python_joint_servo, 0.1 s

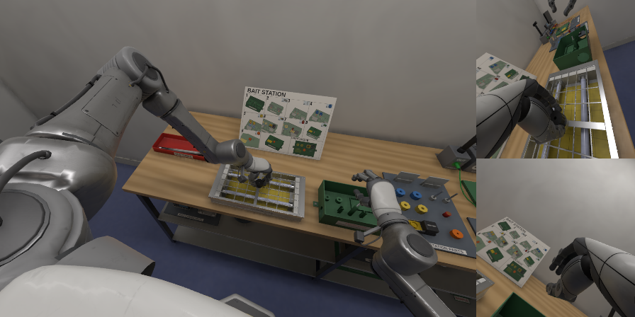R joints 8 43 -41 111 -42 -29 82, 608 -182 213, 67 22 -71, 67 22 71, 25, tips 15 30 134, 26 71 136, 7 71 136, -11 44 71. L joints 79 48 -128 96 -24 -12 122, 580 134 81, -1 0 -100, -68 73 1, 25, tips 15 -29 134, 25 -70 135, 6 -71 135, -11 -43 66. Torso joints 862. Base. Head 24 49. Camera 127 30 757, 60 26 -75, 40 -92 0
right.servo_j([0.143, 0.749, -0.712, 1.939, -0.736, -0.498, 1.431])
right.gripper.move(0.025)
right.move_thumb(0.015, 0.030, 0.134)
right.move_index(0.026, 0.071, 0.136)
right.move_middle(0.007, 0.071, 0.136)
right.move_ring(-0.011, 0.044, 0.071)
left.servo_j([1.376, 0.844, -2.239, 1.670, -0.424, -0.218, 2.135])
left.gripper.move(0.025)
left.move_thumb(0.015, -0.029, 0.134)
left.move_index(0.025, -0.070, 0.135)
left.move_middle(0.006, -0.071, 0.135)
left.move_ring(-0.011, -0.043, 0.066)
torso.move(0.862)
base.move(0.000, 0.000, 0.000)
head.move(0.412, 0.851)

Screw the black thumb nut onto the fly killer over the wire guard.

right.servo_j([0.140, 0.744, -0.708, 1.933, -0.742, -0.491, 1.434])
right.move_thumb(0.015, 0.030, 0.133)
right.move_middle(0.007, 0.072, 0.136)
left.servo_j([1.218, 0.880, -1.968, 1.494, -0.587, 0.216, 1.842])
left.gripper.move(0.010)
left.move_thumb(0.016, -0.040, 0.131)
left.move_index(0.025, -0.064, 0.134)
left.move_middle(0.007, -0.065, 0.133)
left.move_ring(-0.011, -0.044, 0.063)
torso.move(0.863)
